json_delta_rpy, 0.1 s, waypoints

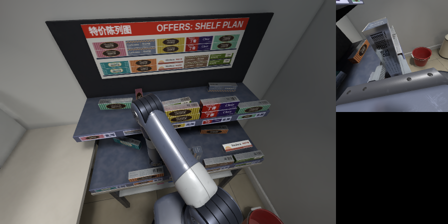R 350 -63 90, 0 -94 -34, -100 0 0, 37. Base. Head -10 46. Camera 21 141 840, 69 -12 -72, -17 -99 0

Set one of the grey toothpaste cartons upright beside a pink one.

{"arm": {"position": {"x": 4.2, "y": 26.9, "z": 40.8}, "rotation": {"roll": 9.1, "pitch": 0.4, "yaw": -0.2}, "grip": 0.00}, "head": {"pan": 0.4, "tilt": 0.0}}
